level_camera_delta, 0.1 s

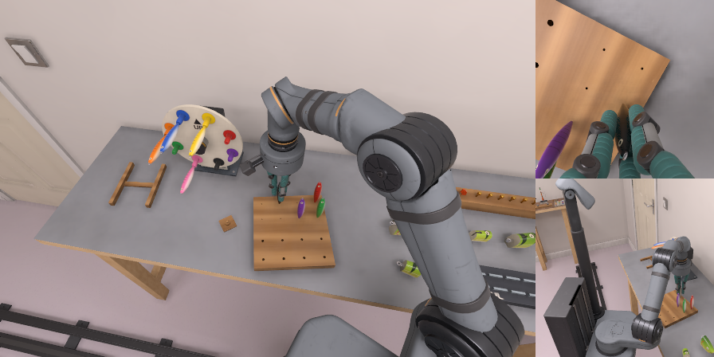R 34 595 408, 1 100 1, -95 0 32, 16. Base. Camera 669, 0 79 61, 100 0 0

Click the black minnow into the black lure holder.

R500488500500500500484 B500500500
